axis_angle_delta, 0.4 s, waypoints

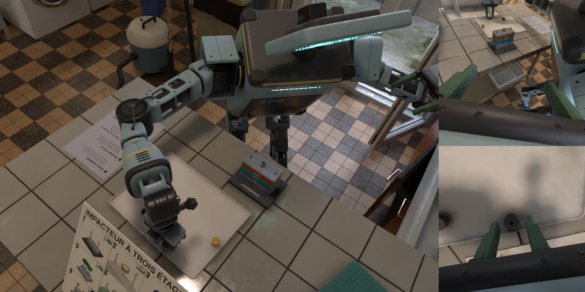R 563 -466 36, 0 0 -100, 77 64 0, 41. L 316 283 286, 5 -89 -45, -100 -4 -3, 110. Base. Camera 949 -439 950, -60 15 -78, 16 98 6

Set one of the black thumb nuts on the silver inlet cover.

right position: 0.0 0.0 -1.4; rotation: 0.60 -0.53 -0.59 0.1
left position: 0.0 0.0 0.0
base: 0.0 0.0 0.0
